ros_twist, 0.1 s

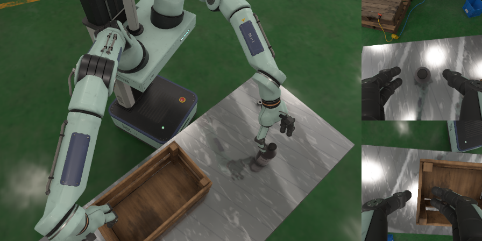R 416 -813 1012, -1 1 -100, 32 95 1, 46, tips 0 -36 176, 15 32 177, -15 32 177. L 792 -225 988, 45 -18 -88, -37 -93 0, 100, tips 0 62 176, 15 -60 178, -15 -60 178. Camera 678 -734 1889, -23 39 -89, 86 51 0

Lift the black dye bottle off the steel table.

right_twist: {linear: {x: -0.002, y: -0.005, z: -0.009}, angular: {x: -0.01, y: 0.03, z: -0.03}}
right_gripper: {position: 0.050}
right_thumb: {thumb_x: 0.000, thumb_y: 0.000, thumb_z: 0.000}
right_index: {index_x: 0.000, index_y: 0.000, index_z: 0.000}
right_middle: {middle_x: 0.000, middle_y: 0.000, middle_z: 0.000}
left_twist: {linear: {x: 0.012, y: -0.009, z: -0.007}, angular: {x: -0.01, y: -0.08, z: -0.03}}
left_gripper: {position: 0.100}
left_thumb: {thumb_x: 0.000, thumb_y: 0.000, thumb_z: 0.000}
left_index: {index_x: 0.000, index_y: 0.000, index_z: 0.000}
left_middle: {middle_x: 0.000, middle_y: 0.000, middle_z: 0.000}
